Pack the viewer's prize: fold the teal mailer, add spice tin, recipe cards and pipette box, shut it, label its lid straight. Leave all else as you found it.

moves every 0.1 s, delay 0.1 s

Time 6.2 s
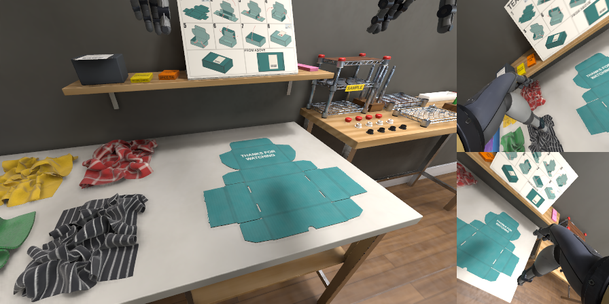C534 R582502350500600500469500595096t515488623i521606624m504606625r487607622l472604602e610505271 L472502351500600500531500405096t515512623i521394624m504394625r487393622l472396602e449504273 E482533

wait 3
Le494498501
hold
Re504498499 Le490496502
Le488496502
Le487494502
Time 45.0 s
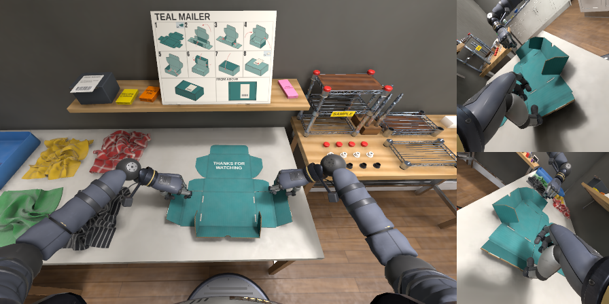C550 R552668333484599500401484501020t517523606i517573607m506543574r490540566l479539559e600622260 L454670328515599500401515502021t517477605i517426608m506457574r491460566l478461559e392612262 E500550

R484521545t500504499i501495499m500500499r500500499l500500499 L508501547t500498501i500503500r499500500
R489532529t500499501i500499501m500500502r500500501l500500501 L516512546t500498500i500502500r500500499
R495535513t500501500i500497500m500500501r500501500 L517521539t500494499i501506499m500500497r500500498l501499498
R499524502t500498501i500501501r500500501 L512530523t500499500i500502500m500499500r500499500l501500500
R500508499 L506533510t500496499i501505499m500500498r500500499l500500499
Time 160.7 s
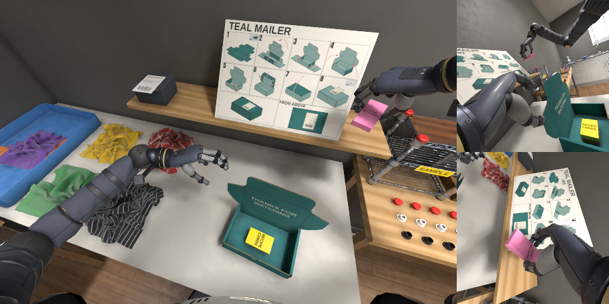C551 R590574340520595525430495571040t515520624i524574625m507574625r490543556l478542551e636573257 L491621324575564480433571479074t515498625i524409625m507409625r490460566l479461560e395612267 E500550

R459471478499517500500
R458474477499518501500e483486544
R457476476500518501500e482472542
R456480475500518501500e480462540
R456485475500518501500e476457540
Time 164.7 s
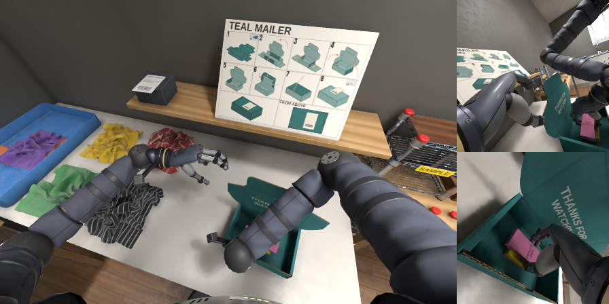C551 R530675292531595491540496592041t515518624i524575625m506575625r490543556l478542551e567592307 L491621324575564480433571479074t515498625i524409625m507409625r490460566l479461560e395611267 E500550

Rt500497500i500503500m500504500
Rt500496500i500504500m500504500
Rt500494500i500505500m500506500r500498504l500499504
Rt500496500i500504500m500504500l500499503
R500500500r500498507l501498506
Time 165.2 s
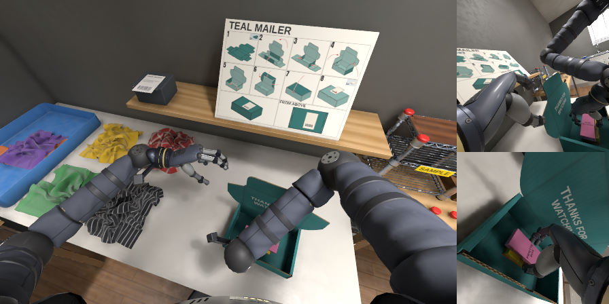C551 R530675292530595491540496592053t515513624i524580625m507581625r490542558l478541553e567592307 L491621324575564480433571479074t515498625i524409625m507409625r490460566l479461560e395611267 E500550

Rr500500504l500499503
R499498500r500500502
R495488502r500500502l500500502
R489476505
R487470506r500500502
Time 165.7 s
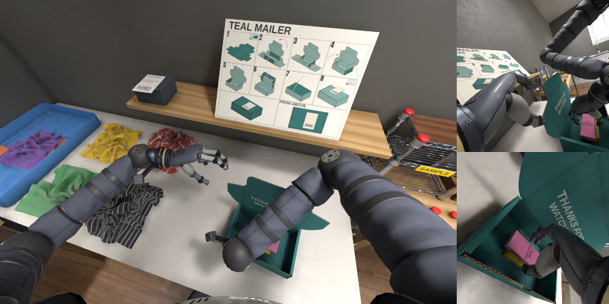C551 R529671292530595492540496592055t515511624i524582625m507582625r490541563l478539557e566592308 L491621324575564480433571479074t515498625i524409625m507409625r490460566l479461560e395611267 E500550

R487472505r500500502l501500502e494485507
R492482504
hold
Rr500499501
hold
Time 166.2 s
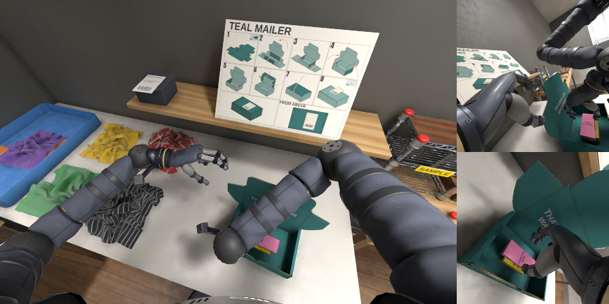C551 R524662294530595491540496592055t515511624i524582625m507582625r490541566l479539560e564586310 L491621324575564480433571479074t515498625i524409625m507409625r490460566l479461560e395612267 E500550

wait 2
R499500500500499500500 L499500500
R499500501 L499500501 B499500498
R499500503 L498500502500499500500 B497500495
R499500505 L498499503 B496500491
R498500505500499500500 L497499504500499500500 B495500489
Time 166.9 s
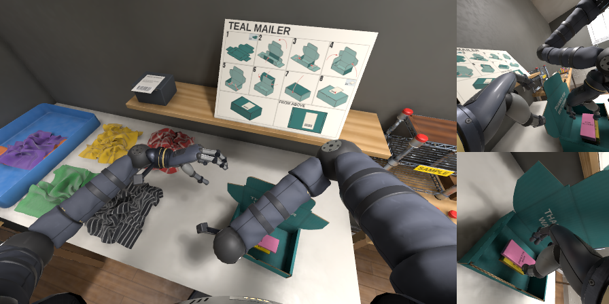C551 R524662295530595492539496592055t515511624i524582625m507582625r490540566l479539560e564586310 L491621324575564481433571478074t515498625i524409625m507409625r490460566l479461560e395612266 E500550

R496500506500498500500 L495499506500499500500 B494500487
R495500509500498500500 L493500507500498500500 B493500485
R493499510500498500500 L491500507500498500500 B492500483
R492499511500497500500 L489501507500497500500 B490500481
R491500511500497500500 L488500507500497500500 B489500479
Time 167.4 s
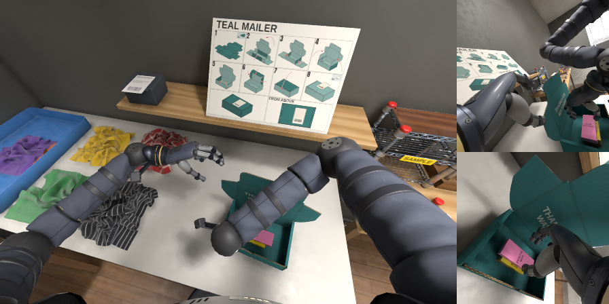C551 R522662299531595492536496593055t515511624i524582625m507582625r490540566l479539560e563585311 L488621328575564483434571476074t515498625i524409625m507409625r490460566l479461560e395611266 E500550

R490500512501497500500 L487500507500496500500 B489500478
R489500513501496501500 L485500507500496500500 B489500477
R488500514500495501500 L483500508500496500500 B489500477
R487500513500495500500e491492503 L483500508500496500500e491494496 B489500476
R486500513500496500500 L483500507500495500500 B489500476
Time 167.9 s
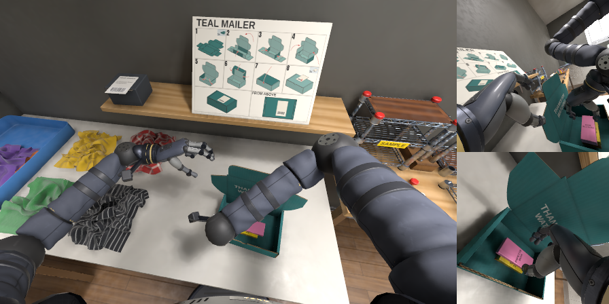C551 R516662306531595495530496595055t515511624i524582625m507582625r490540566l479539560e560582312 L480621332576563488436572472074t515498625i524409625m507409625r490460566l479461560e392610264 E500550

R486499513500496500500 L482500507500495500500 B488500476
R486499512500495500500 L481500506500496500500 B488500477
R485500511500495500500 L482499505500496500500 B489500478
R485500510500496500500 L482500504500495500500 B490500479
R486500511500496500500 L482500504500495500500 B491500480
